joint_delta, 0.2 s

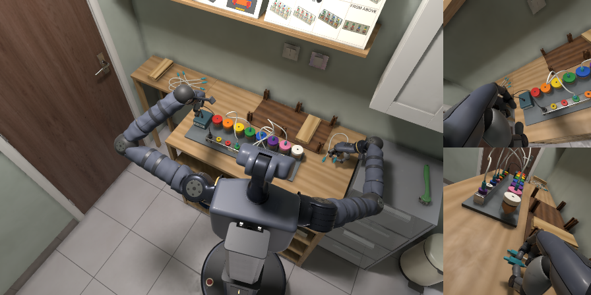R joints 44 47 -30 65 97 -89 -62, 547 -346 906, -17 16 -97, 39 92 8, 1, tips 18 34 106, 18 57 108, 7 44 65, -10 41 58, -21 41 53. L joints 126 76 -83 121 93 -96 45, 420 321 1252, 0 1 -100, -100 0 0, 15, tips 17 -26 106, 17 -68 108, 7 -44 74, -10 -41 66, -21 -39 60. Torso joints 721. Base. Camera -403 -20 2204, 56 17 -81, 26 -97 -3

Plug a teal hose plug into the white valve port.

R504528516574518477576499t500507497i501492496m500501498r500501498l500501498 L500500500500500500500499t500500500i499500500m500500500r500500500l500500500 B500500500
